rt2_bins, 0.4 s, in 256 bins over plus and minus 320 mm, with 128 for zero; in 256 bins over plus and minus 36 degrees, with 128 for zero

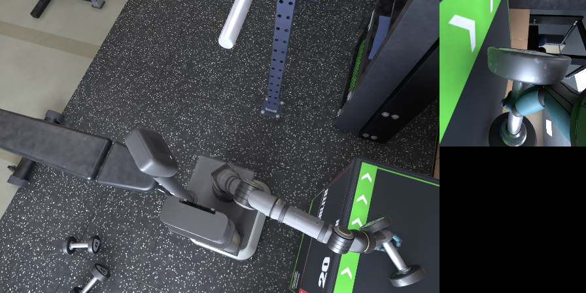R -31 -613 960, -28 -70 -65, 82 -53 22, 0, tips 20 32 102, 18 39 102, 4 46 102. Camera -210 -201 2013, 30 20 -93, 34 -94 -10

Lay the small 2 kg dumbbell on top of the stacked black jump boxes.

0 128 128 124 128 128 128 255 128 128 128 128 128 128 128 128 128
